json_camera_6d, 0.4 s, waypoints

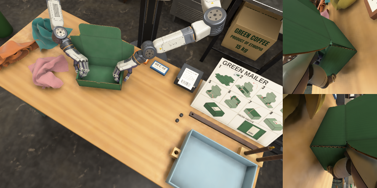R -330 -107 976, -9 95 31, 98 13 -12, 4, tips 8 41 123, 21 58 125, 4 61 124, -13 64 121, -29 66 110. L -105 -83 976, -20 80 57, 98 16 11, 17, tips 14 -30 123, 21 -61 124, 4 -62 123, -12 -65 121, -27 -67 109. Base. Camera 884, 7 -43 -90
{"right": {"position": [-0.330, -0.107, 0.976], "rotation": [0.158, -0.296, 0.942, 0.983, 0.132, -0.124], "gripper": 0.004, "thumb": [0.008, 0.041, 0.123], "index": [0.021, 0.058, 0.125], "middle": [0.004, 0.061, 0.124], "ring": [-0.013, 0.064, 0.121], "little": [-0.029, 0.066, 0.110]}, "left": {"position": [-0.105, -0.083, 0.976], "rotation": [0.002, -0.582, 0.814, 0.980, 0.162, 0.113], "gripper": 0.017, "thumb": [0.014, -0.030, 0.123], "index": [0.021, -0.061, 0.124], "middle": [0.004, -0.062, 0.123], "ring": [-0.012, -0.065, 0.121], "little": [-0.027, -0.067, 0.109]}, "base": [0.000, 0.000, 0.000]}

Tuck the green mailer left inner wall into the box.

{"right": {"position": [-0.332, -0.097, 0.992], "rotation": [0.156, -0.293, 0.943, 0.984, 0.134, -0.121], "gripper": 0.000, "thumb": [0.018, 0.058, 0.116], "index": [0.020, 0.050, 0.122], "middle": [0.004, 0.057, 0.123], "ring": [-0.013, 0.062, 0.121], "little": [-0.028, 0.062, 0.109]}, "left": {"position": [-0.109, -0.071, 0.966], "rotation": [-0.067, -0.336, 0.939, 0.977, 0.171, 0.131], "gripper": 0.016, "thumb": [0.014, -0.030, 0.123], "index": [0.021, -0.059, 0.123], "middle": [0.004, -0.062, 0.123], "ring": [-0.012, -0.064, 0.121], "little": [-0.027, -0.067, 0.109]}, "base": [0.000, 0.000, 0.000]}
